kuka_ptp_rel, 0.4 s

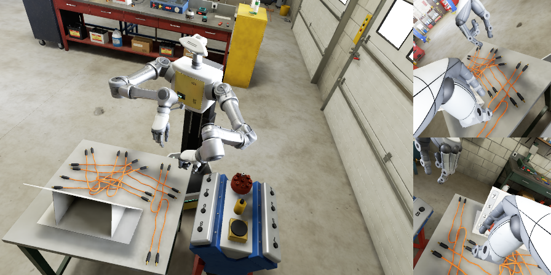R joints 90 23 -62 106 57 -91 91, 596 163 343, -4 17 -98, 99 17 -1, 15, tips 15 29 134, 16 72 136, 7 47 81, -11 44 71. L joints 68 59 -27 74 109 -105 -52, 670 356 342, -4 3 -100, -2 100 3, 15, tips 15 -29 134, 17 -72 135, 7 -47 80, -11 -44 72. Torso joints 771. Base. Camera 1327 677 1200, -69 -28 -66, -48 86 14

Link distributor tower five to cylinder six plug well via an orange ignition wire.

R: PTP_REL {A1 -0.12, A2 0.20, A3 0.07, A4 0.15, A5 0.01, A6 0.06, A7 -0.06}
R: GRIP(15.3)
L: PTP_REL {A1 0.02, A2 -0.04, A3 -0.02, A4 0.39, A5 -0.21, A6 0.26, A7 0.14}
L: GRIP(14.9)
SET_base({forward -16.2, left 27.1, turn_left -4.35})
